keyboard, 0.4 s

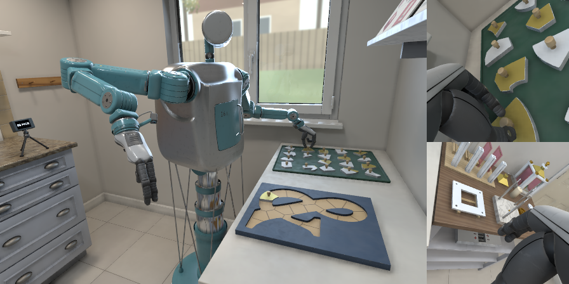R -177 269 549, 0 100 0, 49 0 -87, 96, tips 15 -12 123, 21 106 124, 4 106 125. L 568 489 1480, 0 100 0, -100 0 4, 8, tips 15 -30 124, 15 -63 125, 6 -43 74. Base. Camera 527, -1 28 96, 100 4 0

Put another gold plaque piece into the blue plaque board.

L> f4 x8 thumb 0 -4 0 index 1 6 0
